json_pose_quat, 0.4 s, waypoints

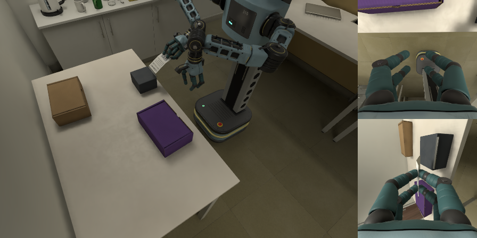R 547 -49 979, 90 1 -43, -43 0 -90, 0, tips 19 -4 131, 19 6 131, -19 7 130, -19 -4 131. L 554 201 981, -1 0 -100, 0 -100 0, 30, tips 18 23 131, 19 -23 131, -19 -23 131, -19 23 131. Base. Camera 975 736 1618, -33 -49 -80, -85 52 3
{"right": {"position": [0.547, -0.049, 0.979], "rotation": [0.379, -0.600, 0.596, -0.376], "gripper": 0.000, "thumb": [0.019, -0.004, 0.131], "index": [0.019, 0.006, 0.131], "middle": [-0.019, 0.007, 0.130], "ring": [-0.019, -0.004, 0.131]}, "left": {"position": [0.554, 0.201, 0.981], "rotation": [0.001, -1.000, 0.000, 0.003], "gripper": 0.030, "thumb": [0.018, 0.023, 0.131], "index": [0.019, -0.023, 0.131], "middle": [-0.019, -0.023, 0.131], "ring": [-0.019, 0.023, 0.131]}, "base": [0.000, 0.000, 0.000]}

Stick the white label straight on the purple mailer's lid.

{"right": {"position": [0.514, 0.036, 0.971], "rotation": [0.371, -0.603, 0.602, -0.369], "thumb": [0.019, 0.011, 0.123], "index": [0.019, -0.017, 0.117], "middle": [-0.019, -0.014, 0.118], "ring": [-0.019, 0.018, 0.117]}, "left": {"position": [0.554, 0.202, 0.980], "rotation": [0.000, -1.000, 0.000, 0.003]}}
